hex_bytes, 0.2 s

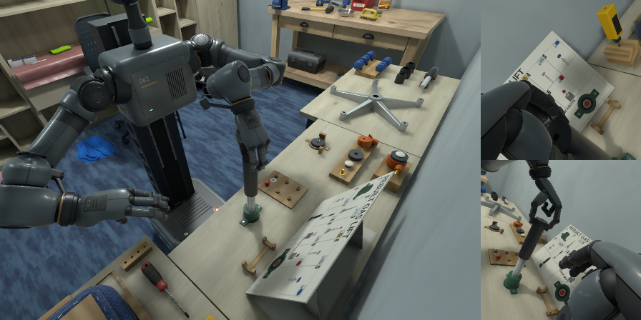R -249 484 341, 33 91 26, 92 -37 11, 96, tips 17 -13 122, 29 106 123, 6 107 125, -18 107 121. L 9 474 496, 0 100 1, -48 -1 88, 35, tips 17 -20 124, 26 -71 125, 6 -71 125, -14 -42 57. Base. Camera 1525, -3 69 73, 100 4 0

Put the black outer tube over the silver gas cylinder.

8008008008008008000008008008008008008008008008008008008008037F3901800800800CAB800800800800800800800800800800800800800800800
